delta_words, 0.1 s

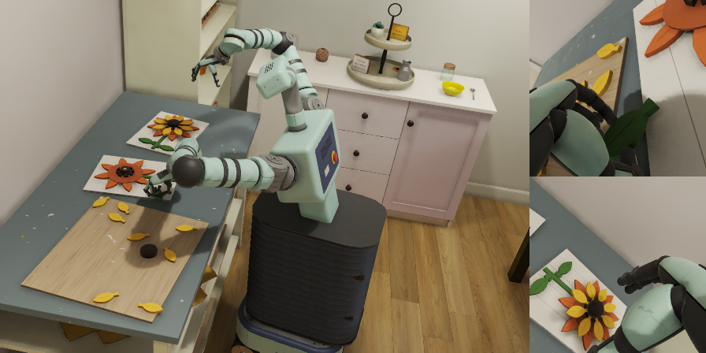R -133 874 1898, 0 100 0, -94 0 34, 81, tips 13 -10 103, 18 89 104, 3 90 105. L -252 1143 1523, -1 100 -1, 92 1 40, 17, tips 14 -18 91, 14 -59 92, 5 -38 54. Base. Camera 1173, 6 56 83, 100 -10 0

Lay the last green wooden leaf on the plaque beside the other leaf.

R right 0 tipaway 0t500500500i500500500m500500500 L right 1 down 1 away 24 cw 9 close 15t500499499i501505499m500500500 B500500500
